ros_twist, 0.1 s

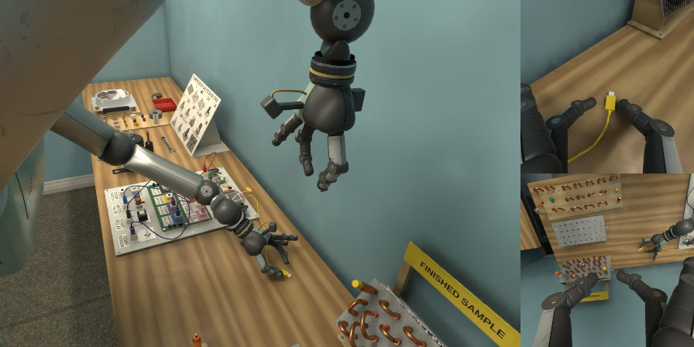R 539 -145 523, 0 0 -100, 0 100 0, 27, tips 0 -23 145, 23 103 129, 0 21 147, -23 103 129. L 639 104 30, 57 -53 -63, -71 -70 -5, 32, tips 0 25 145, 23 -103 129, 0 -24 146, -23 -103 129. Base. Camera 268 -537 807, 35 78 -53, 92 -38 5

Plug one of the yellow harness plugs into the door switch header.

right_twist: {linear: {x: 0.000, y: -0.003, z: 0.000}, angular: {x: 0.00, y: 0.00, z: 0.00}}
right_gripper: {position: 0.027}
right_thumb: {thumb_x: 0.000, thumb_y: 0.000, thumb_z: 0.000}
right_index: {index_x: 0.000, index_y: 0.000, index_z: 0.000}
right_middle: {middle_x: 0.000, middle_y: 0.000, middle_z: 0.000}
right_ring: {ring_x: 0.000, ring_y: 0.000, ring_z: 0.000}
left_twist: {linear: {x: 0.002, y: 0.000, z: -0.041}, angular: {x: 0.00, y: 0.00, z: 0.00}}
left_gripper: {position: 0.032}
left_thumb: {thumb_x: 0.000, thumb_y: 0.000, thumb_z: 0.000}
left_index: {index_x: 0.000, index_y: 0.000, index_z: 0.000}
left_middle: {middle_x: 0.000, middle_y: 0.000, middle_z: 0.000}
left_ring: {ring_x: 0.000, ring_y: 0.000, ring_z: 0.000}
cmd_vel: {linear: {x: 0.000, y: 0.000}, angular: {z: 0.00}}
